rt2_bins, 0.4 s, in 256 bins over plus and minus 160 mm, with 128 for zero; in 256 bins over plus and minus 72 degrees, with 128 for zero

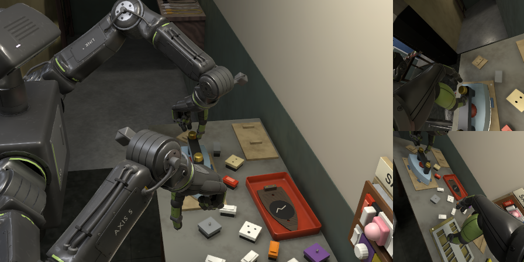R 378 -276 212, 0 0 -100, 82 57 0, 68, tips 15 5 125, 24 88 126, 6 88 126, -10 40 66, -21 39 59. L 438 116 137, 0 0 -100, 48 -88 0, 37, tips 15 -21 124, 24 -72 125, 6 -73 125, -10 -40 66, -21 -40 59. Base. Camera 271 -856 782, 15 82 -55, 99 -16 3

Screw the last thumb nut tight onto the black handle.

0 128 128 128 128 128 128 74 128 128 128 128 128 128 128 128 128 128 128 128 128 128 128 128 129 123 128 128 139 158 128 128 128 128 128 128 128 128 128 128 128 128 128 128 128 128 128 128
